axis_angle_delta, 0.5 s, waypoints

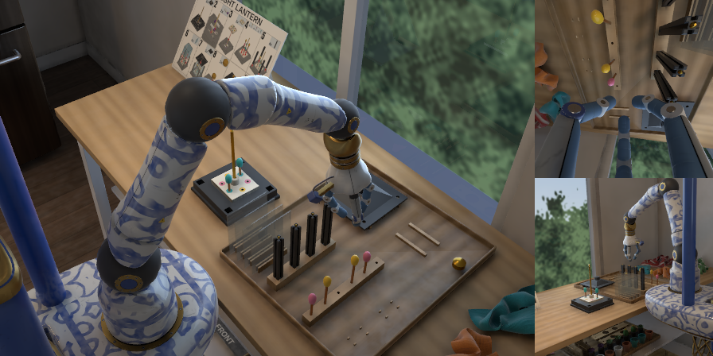R 520 -102 189, 14 -13 -98, 49 87 -5, 28, tips 0 -22 147, 19 11 147, -19 11 147. Base. Camera -173 -707 1135, 45 58 -68, 79 -61 0

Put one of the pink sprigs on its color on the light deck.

position: 1.0 -4.6 -5.7; rotation: -0.82 0.05 0.57 4.5; gripper: 2.8; thumb: 0.0 -0.1 0.0; index: -0.1 0.0 0.0; middle: 0.0 -0.1 0.0
base: 0.0 0.0 0.0
